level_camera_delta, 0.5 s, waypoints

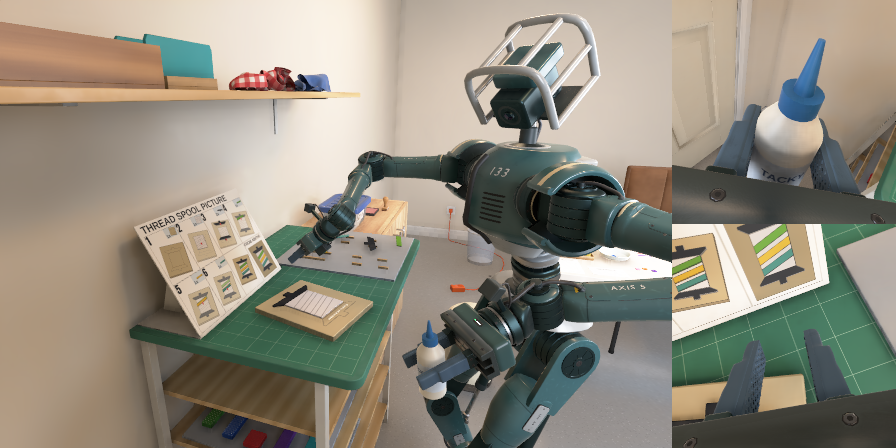R -118 455 1099, -63 69 35, 48 -2 88, 34. L 119 378 486, -90 38 -23, -25 0 97, 38. Base. Camera 550, 0 31 95, 100 0 0

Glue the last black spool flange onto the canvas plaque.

R590491671500469500500 L500500500500500500490
